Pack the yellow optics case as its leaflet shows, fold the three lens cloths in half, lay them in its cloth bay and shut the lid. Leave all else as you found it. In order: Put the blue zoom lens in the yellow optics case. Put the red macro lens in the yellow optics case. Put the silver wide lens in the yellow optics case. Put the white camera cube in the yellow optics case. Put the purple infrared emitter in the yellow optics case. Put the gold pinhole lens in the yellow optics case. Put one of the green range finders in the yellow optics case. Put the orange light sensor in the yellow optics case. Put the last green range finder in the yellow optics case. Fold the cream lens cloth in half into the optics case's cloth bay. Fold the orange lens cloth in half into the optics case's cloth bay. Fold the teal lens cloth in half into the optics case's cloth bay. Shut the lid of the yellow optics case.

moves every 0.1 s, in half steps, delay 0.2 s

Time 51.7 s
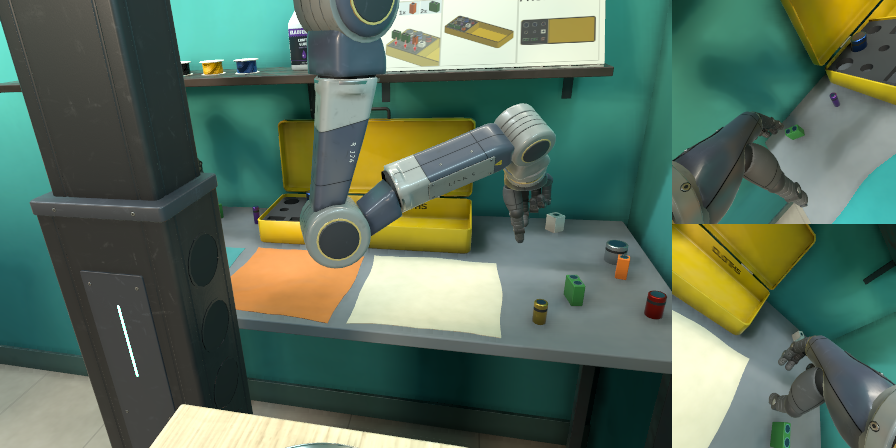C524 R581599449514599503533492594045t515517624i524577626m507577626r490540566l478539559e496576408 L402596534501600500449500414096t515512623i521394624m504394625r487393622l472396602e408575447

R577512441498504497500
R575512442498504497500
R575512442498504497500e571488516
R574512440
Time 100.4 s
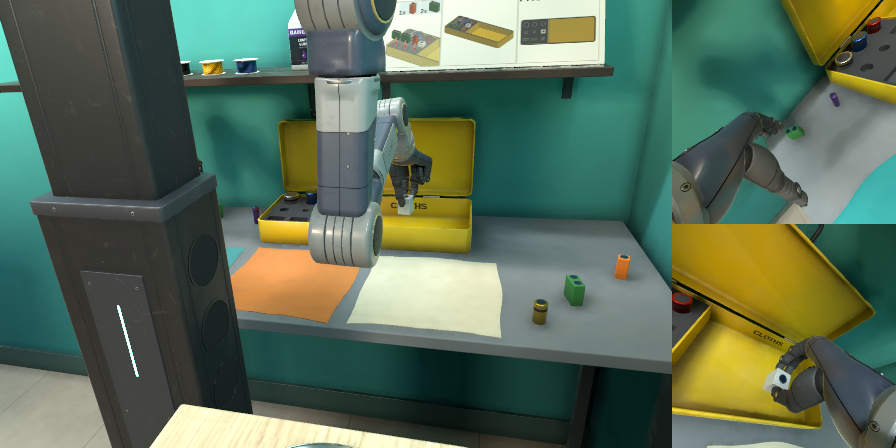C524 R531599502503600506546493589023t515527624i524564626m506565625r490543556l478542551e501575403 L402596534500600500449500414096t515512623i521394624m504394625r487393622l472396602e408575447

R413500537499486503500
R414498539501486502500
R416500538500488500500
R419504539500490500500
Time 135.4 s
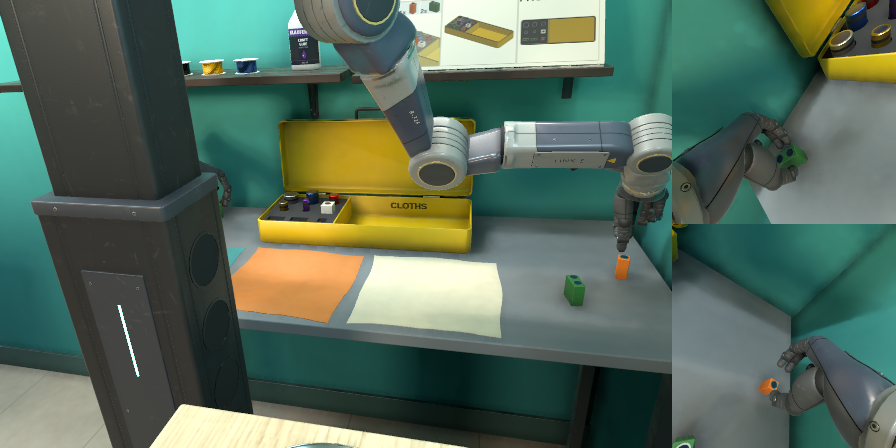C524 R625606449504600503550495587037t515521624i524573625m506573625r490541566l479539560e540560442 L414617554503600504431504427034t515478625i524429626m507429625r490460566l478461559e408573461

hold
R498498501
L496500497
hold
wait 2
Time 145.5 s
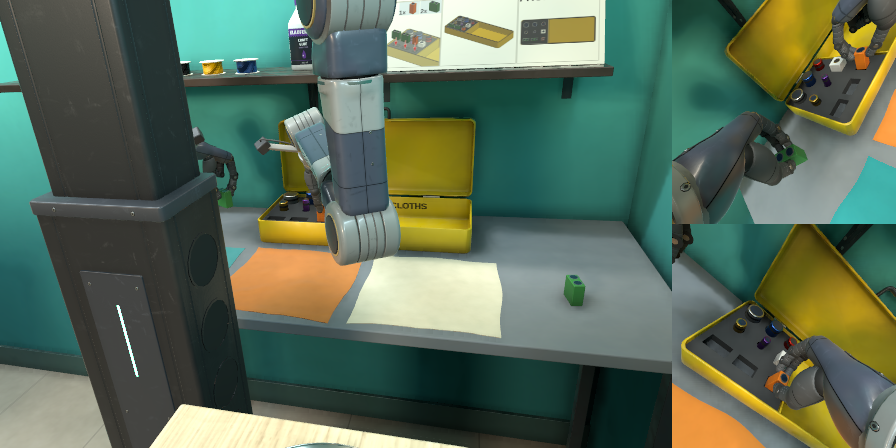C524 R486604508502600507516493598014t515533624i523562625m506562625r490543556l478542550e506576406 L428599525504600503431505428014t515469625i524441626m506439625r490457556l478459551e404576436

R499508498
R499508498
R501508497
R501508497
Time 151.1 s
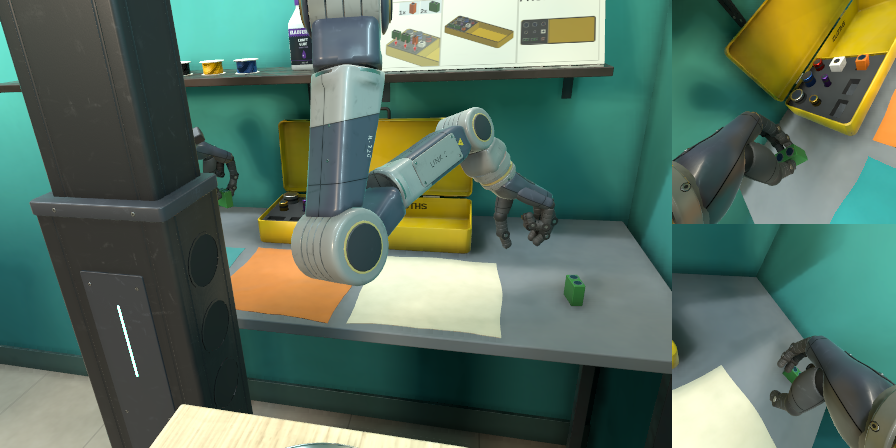C524 R580601443504600501599496514037t515521624i524573625m507572625r490540566l479539559e499570383 L428598525504600503431505428014t515469625i524441626m506439625r490457556l478459551e404576436

R557516459499522498500
R541510470499516498500
R526506481499510498500
R513504490
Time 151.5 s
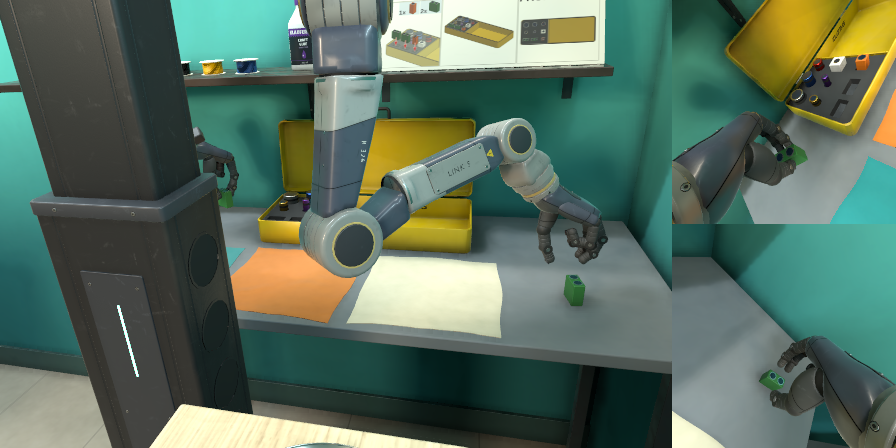C524 R594605434503600500600497494037t515521624i524573625m507572625r490540566l479539559e498575398 L428598525504600503431505428014t515469625i524441626m506439625r490457556l478459551e404576436

R504500495
hold
hold
hold
hold
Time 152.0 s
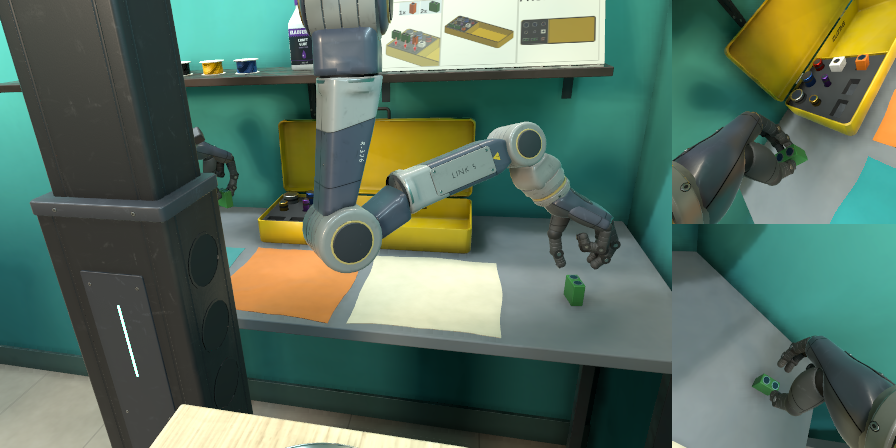C524 R597606432504600499600496492037t515521624i524573625m507572625r490540566l479539559e499575403 L428598525504600503431505428014t515469625i524441626m506439625r490457556l478459551e404576436

hold
R496500500
hold
hold
hold
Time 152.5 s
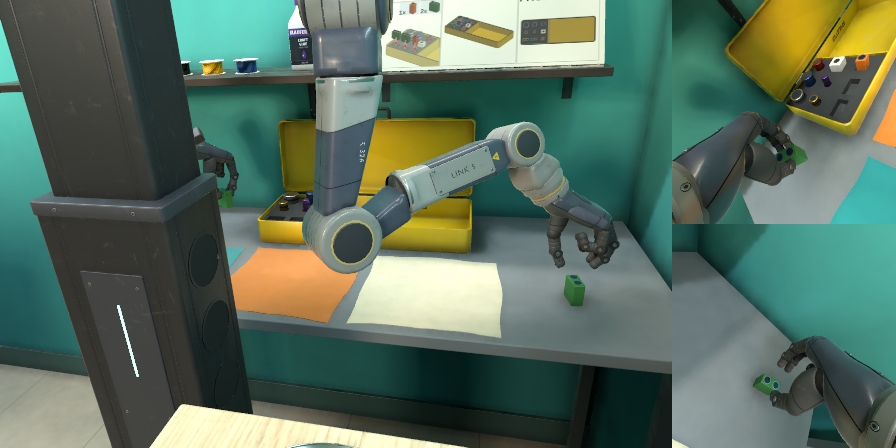C524 R596606432504600499600496492037t515521624i524573625m507572625r490540566l479539559e499575403 L428598525504600503431505428014t515469625i524441626m506439625r490457556l478459551e404576436

R501504497
R501512497t500501500m500499500
R501522497i500499500
R501528497503502501500t500502500i500498500m500498500
R502530499t501505500m500498500r500500499
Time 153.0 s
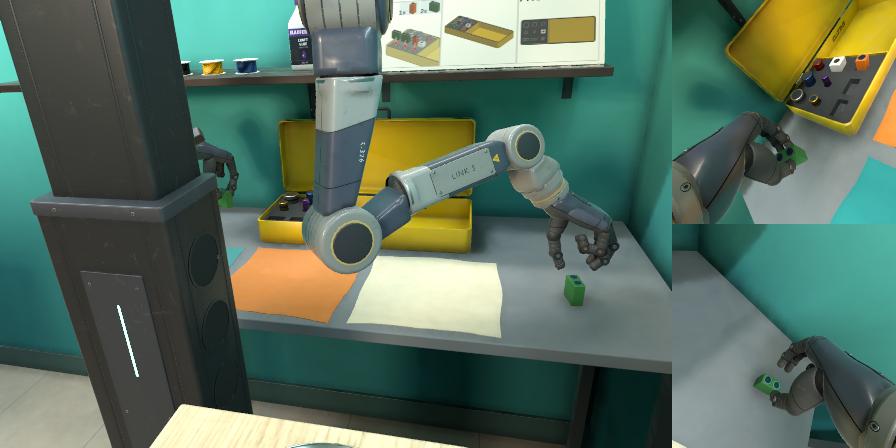C524 R597607432504600499600496492036t515521624i524573625m507572625r490540566l479539559e499575402 L428598525504600503431505428014t515469625i524441626m506439625r490457556l478459551e404576436

R500530500500500500500t500502500i500498500r500501500
R497524499t500504499i500498499m500497499r500500499
R499516498t500499500i500499500m499500500r499500500
R499508498m500501500
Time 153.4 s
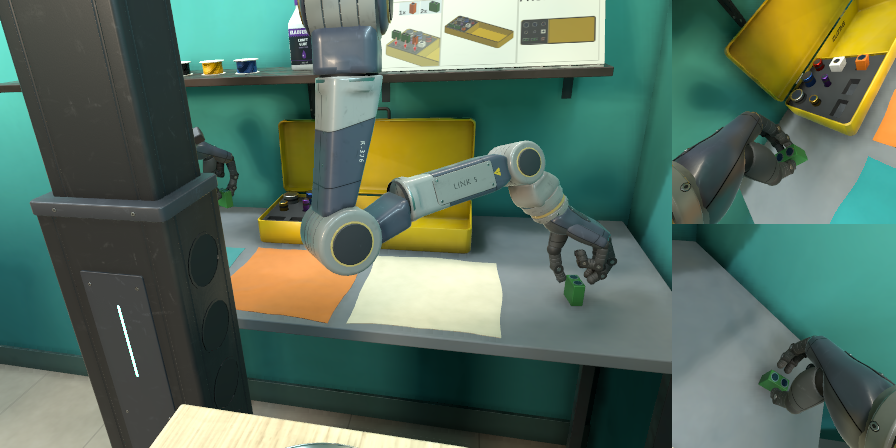C524 R597614432504600500600497491031t515525624i524571625m507570625r490540566l479539559e498575401 L428598525504600503431505428014t515469625i524441626m506439625r490457556l478459551e404576436

hold
hold
Rr501500500
Rt500504500i500498500m500498500
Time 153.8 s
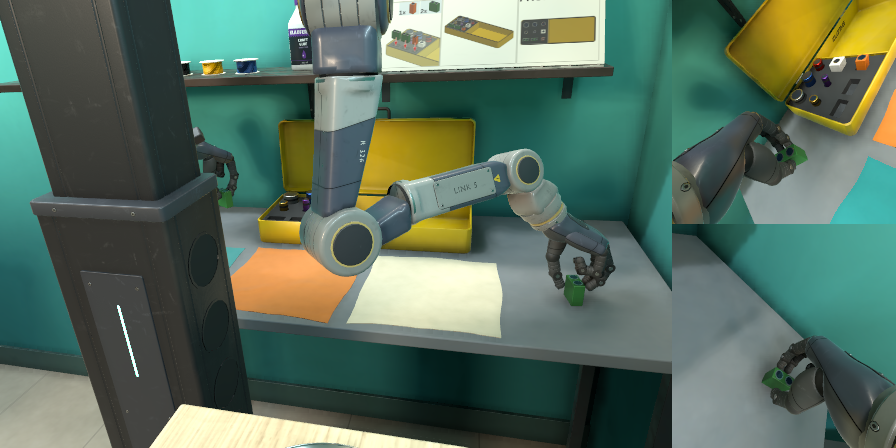C524 R597616432504600500600496491031t515524624i524570625m507570625r490540566l479539559e498575400 L428598525504600503431505428014t515469625i524441626m506439625r490457556l478459551e404576436

Rt500503500i500497500m500497500
Rt500504500i500496500m500495500
Rt500504500i500496500m500495500 Lt502481494
Ri500496500m500495500
Rt500504500i500495500m500495500
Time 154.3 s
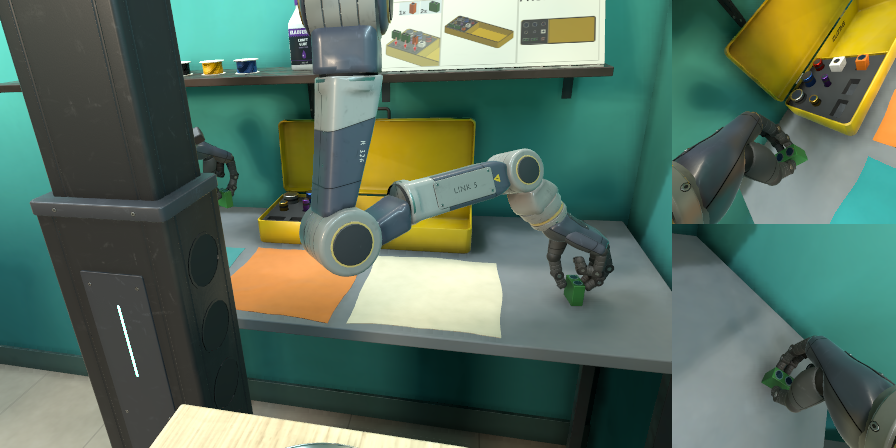C524 R597616432504600500600496491023t515528624i524566625m506566625r490540566l479539559e498575400 L428598525504600503431505428014t515469625i524441626m506439625r490457556l478459551e404576436

Rt500503500i500495500m500495500
Rt500499500i500495500m499500500
Rt500506498i500498499m500498498
Rt501513496i499496498m500495497r500500497l500500498
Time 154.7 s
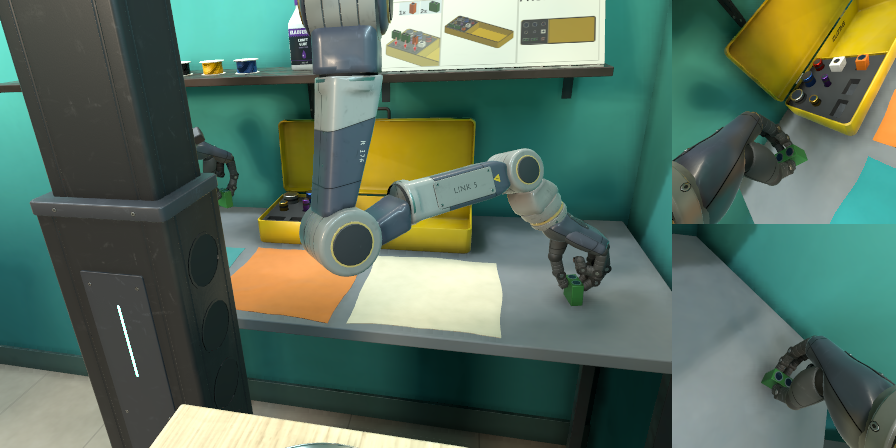C524 R597616432504600500600496491017t515530625i524561626m507561626r490540566l479539559e498575400 L428598525504600503431505428014t515469625i524441626m506439625r490457556l478459551e404576436

Rt502519494i499494497m500492497
Rt502517495r500500497l501500497
Ri499493498r500500497
Rm499492497l501501497
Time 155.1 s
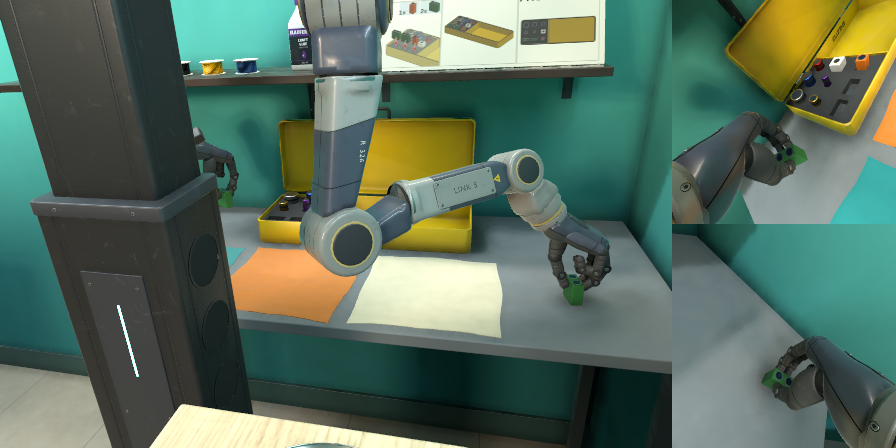C524 R597616432504600500600496491014t515532624i524561625m507562625r491540563l479539558e498575400 L428598525504600503431505428014t515469625i524441626m506439625r490457556l478459551e404576436

Rt501515495r499500497
hold
Ri498492497r500501497l500500498
hold
Rr500501498l500500498
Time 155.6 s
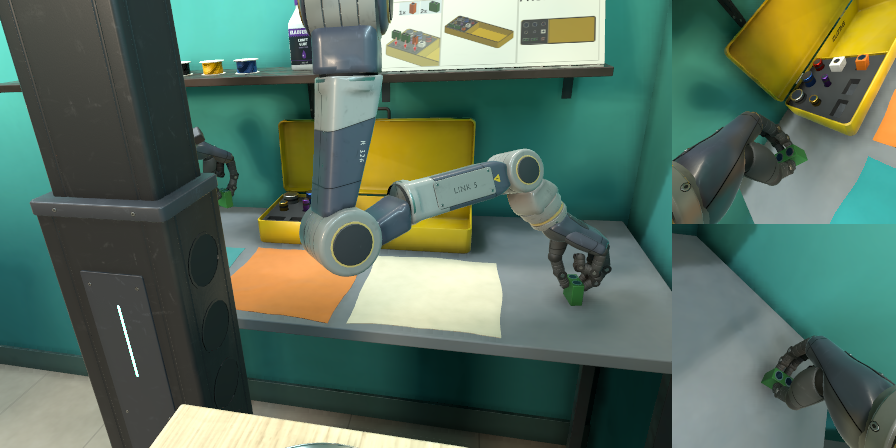C524 R597616432504600500600496491014t515532624i524562625m506562625r490540560l479540554e498575400 L428598525504600503431505428014t515469625i524441626m506439625r490457556l478459551e404576436

hold
hold
R499486498r499501499l500501499 L501498497500498500500
R499472498 L505500497500496500500
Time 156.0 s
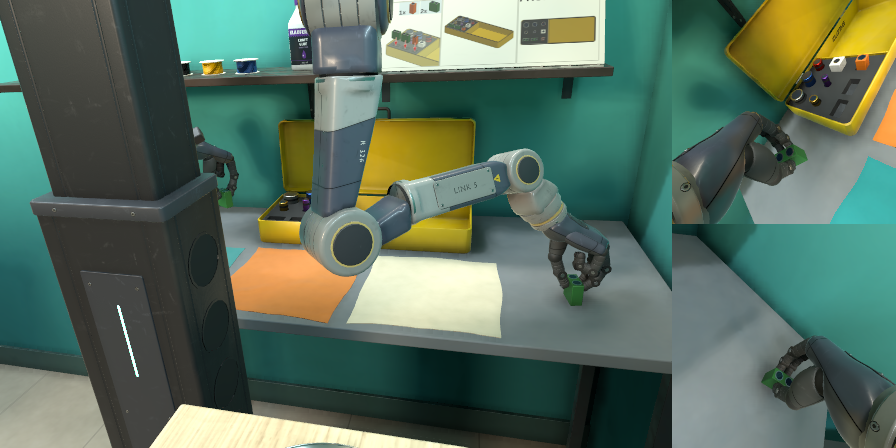C524 R597616432504600500600496491014t515532624i523561625m506561625r490541557l479540552e498575400 L428598525504600503431505428014t515469625i524441626m506439625r490457556l478459551e404576436

R499454498 L509500495500494500500
R496442500500498500500r500502499l500501500 L512498493502492499500
R482448508500488500500 L517498493502490499500
R466462517500478500500e499492453 L518500492500486500500
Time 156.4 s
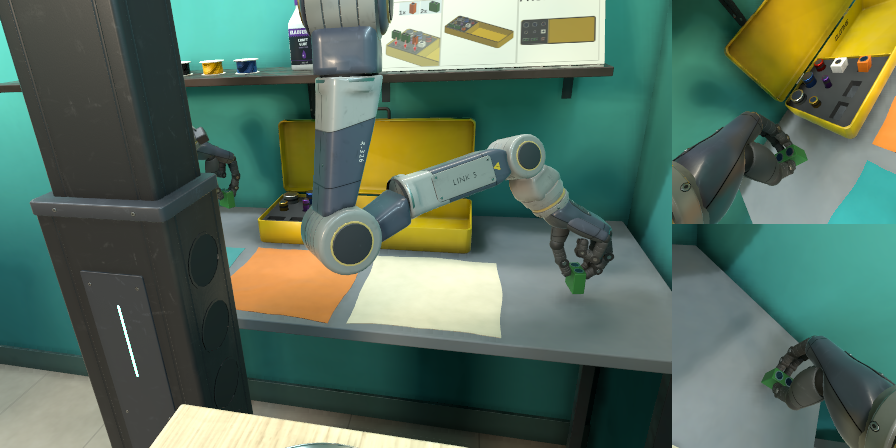C524 R597609432504600500600496491014t515532624i523561625m506561625r490542556l478541551e499575402 L430598525503600503434505425014t515469625i524441626m506439625r490457556l478459551e403576435

R454478524500472500500 L520500491500486500500
R445490529500468500500 L520500491500486500500
R441496530500466500500 L520500491500486500500
R441498530501464502500 L518500492500486500500
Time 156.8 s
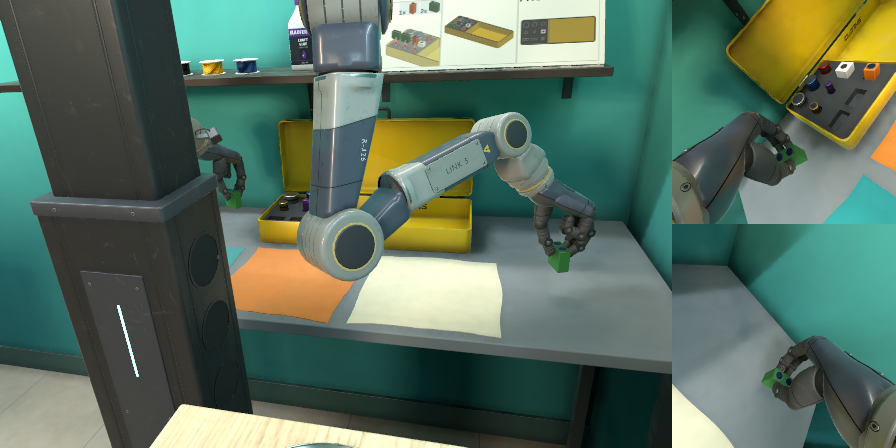C524 R589602436504600500600496509014t515532624i523561625m506561625r490543556l478542551e498573393 L434599523503600504442505419014t515469625i524441626m506439625r490457556l478459551e402576431

R441496530503464501500 L520500491500488500500
R443496530502466499500 L520500491502488499500
R443496530500466500500 L520500491502486499500
R443496530501464502500 L520500491500486500500
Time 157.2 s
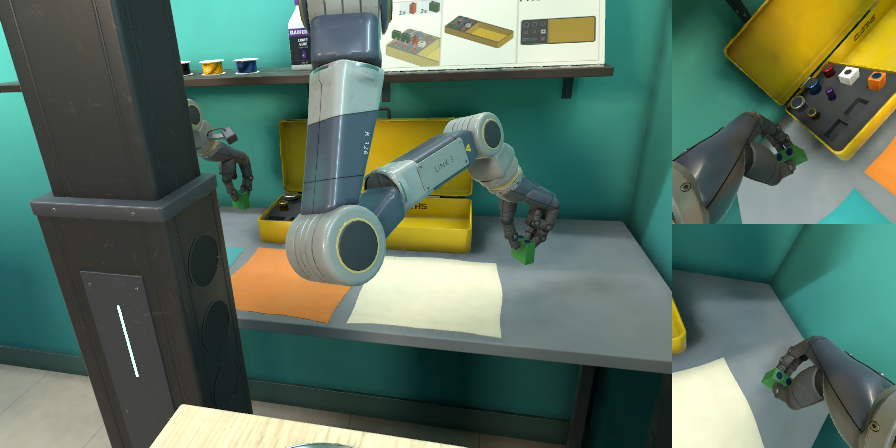C524 R576601444504600502593496535014t515532624i523561625m506561625r490543556l478542551e497568378 L439599522503600504450505413014t515469625i524441626m506439625r490457556l478459551e400575430

R444494531501464502500 L521500493500486500500t504480494
R442496532500466500500e518480467 L521498493500486500500
R443496530500466500500 L520500491500486500500
R443496530500466500500 L520500491500486500500
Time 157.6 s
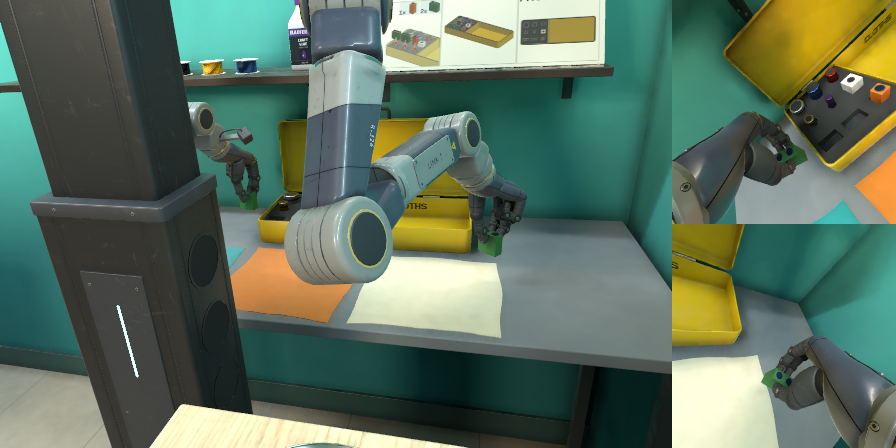C524 R564600451503600503581496559014t515532624i523561625m506561625r490543556l478542551e499563369 L444599520503600504460505408014t515469625i524441626m506439625r490457556l478459551e399575429

R443496530500466500500 L520500491500488500500
R443496530501464502500 L519498494500488500500
R441494530501464502500 L518500492500486500500
R443496530500466500500 L520500491501486502500
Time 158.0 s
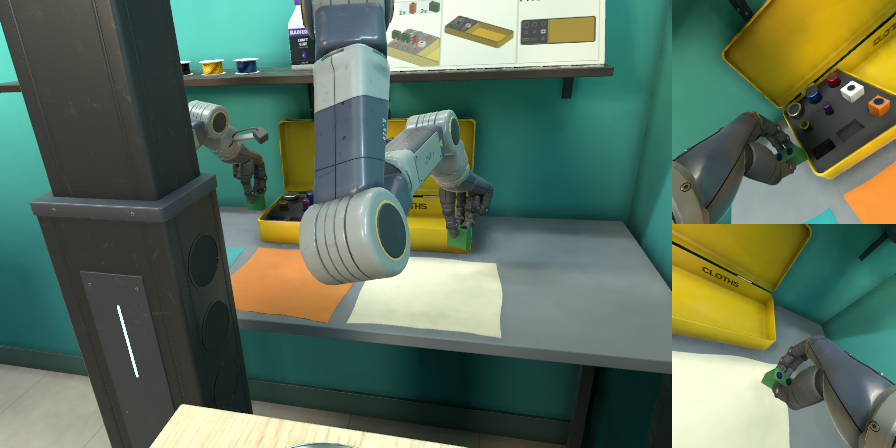C524 R551600458503600503562496578014t515532624i523561625m506561625r490543556l478542551e503559364 L448599518502600504469505405014t515469625i524441626m506439625r490457556l478459551e398575430

R443496530500466500500 L523500492500488500500
R442494532500466500500 L525502491502490499500
R442494532500466500500e535504510 L526504490
R443496530501466502500e536504512 L528508489500498500500
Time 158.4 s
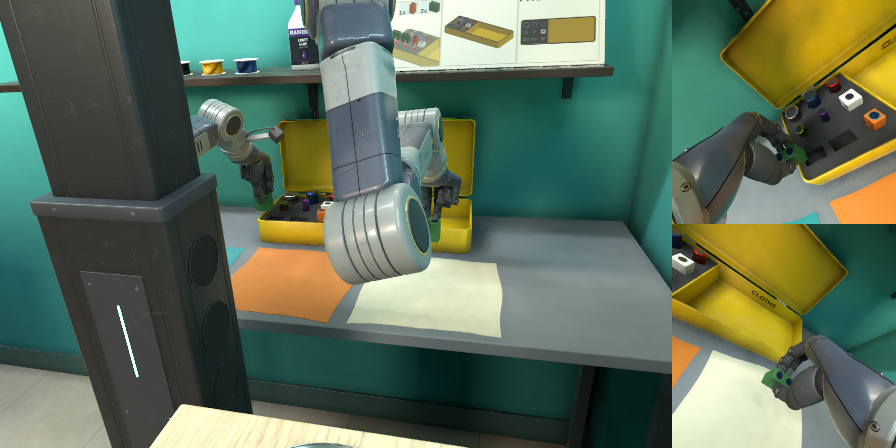C524 R538599465502600503539496592014t515532624i523561625m506561625r490543556l478542551e509558363 L453599517502600505479505402014t515469625i524441626m506439625r490457556l478459551e399576432

R452498525501470502500 L520512491
R461496520500474500500 L512514493
R469496515502482499500 L507510496
R480498509502488499500 L503508498
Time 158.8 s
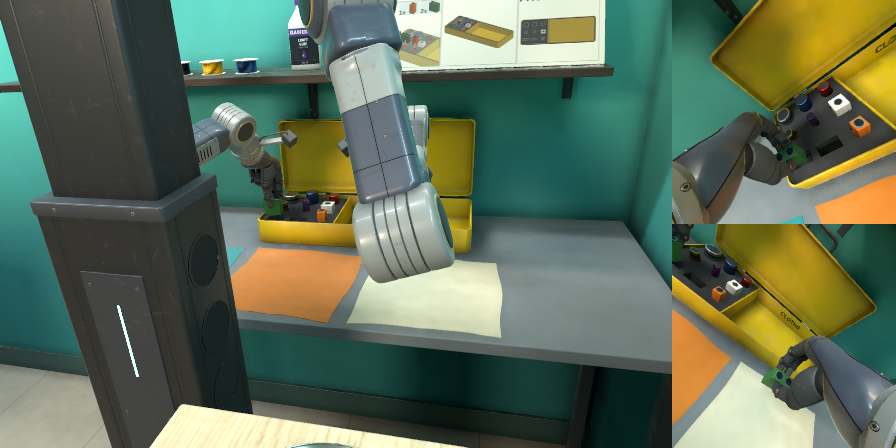C524 R527598471501600504516496599014t515532624i523561625m506561625r490543556l478542551e516560367 L459602515501600505481505402014t515469625i524441626m506439625r490457556l478459551e399576434

R490498503
Rt500515495
hold
hold
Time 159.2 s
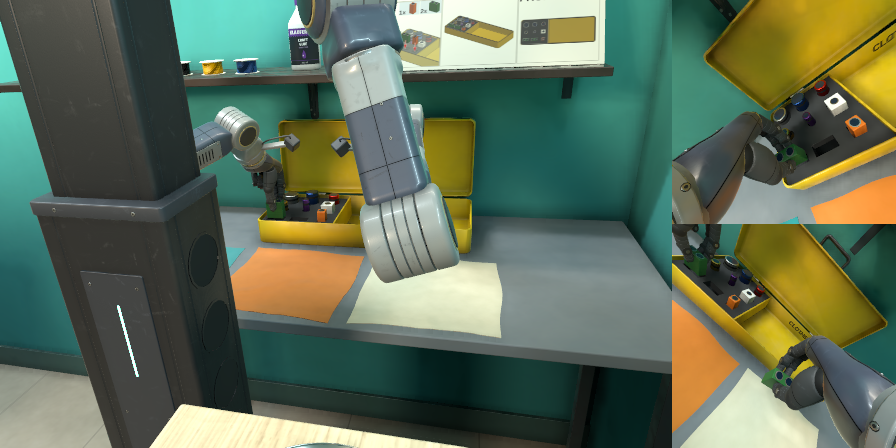C524 R524598473501600504508496600014t515532624i523561625m506561625r490543556l478542551e518561369 L460603515501600505481505402014t515469625i524441626m506439625r490457556l478459551e399576434

hold
L497500499
hold
Lt502481493
L499500498
L499502498
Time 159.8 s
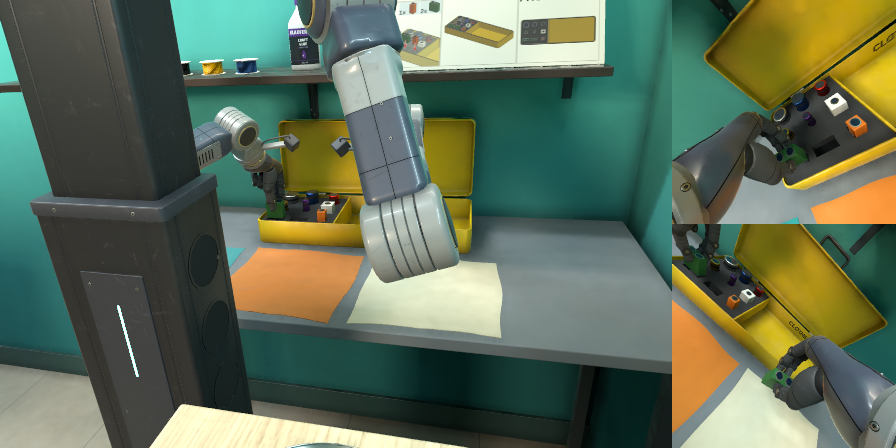C524 R524598473501600504508496600014t515532624i523561625m506561625r490543556l478542551e518561369 L459603515501600505481505402014t515469625i524441626m506439625r490457556l478459551e399576434

L499504498
L499504498
L499506498
L497508499
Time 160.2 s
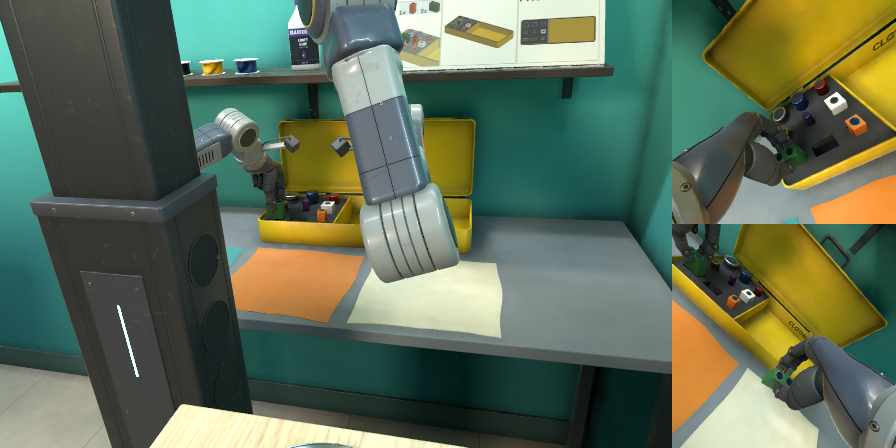C524 R524598473501600504508496600014t515532624i523561625m506561625r490543556l478542551e518561369 L460604515501600505481505402014t515469624i524441626m506439625r490457556l478459551e399576434

L497508499
L499506498
L499506498
L499508498
